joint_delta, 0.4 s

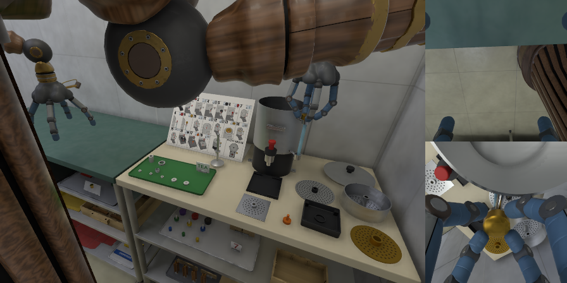R joints 73 101 -91 109 101 -86 118, 610 -440 302, 0 0 -100, 14 -99 0, 38, tips 0 -28 178, 29 -1 178, 1 29 178, -29 1 178. L joints 102 108 -107 142 -93 65 -9, 354 474 189, 1 0 -100, 68 -74 0, 195, tips 0 110 179, 110 0 179, 0 -110 179, -110 0 179. Torso joints 363. Base. Camera -147 -403 548, 82 34 -46, 39 -92 2

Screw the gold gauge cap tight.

R500486516498491483217505t500497500i502501501m500502500r497500500 L500500500500501500500500 B500500500
